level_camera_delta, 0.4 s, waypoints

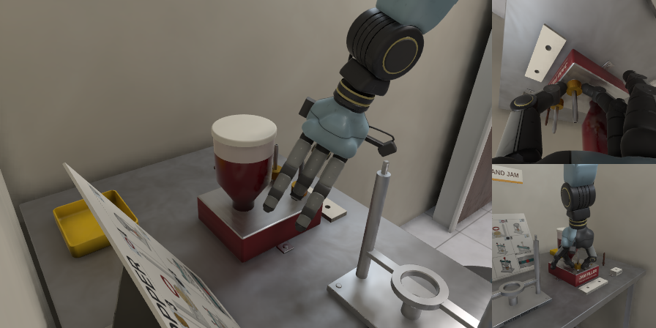R 109 385 600, -33 94 9, -38 -5 -92, 24, tips 0 -25 175, 30 96 176, 0 23 177, -30 96 176. Camera 1268, 1 50 87, 100 -1 0

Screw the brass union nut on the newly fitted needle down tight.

R499501502500500500505t500496500i500502499m500503500r500501500
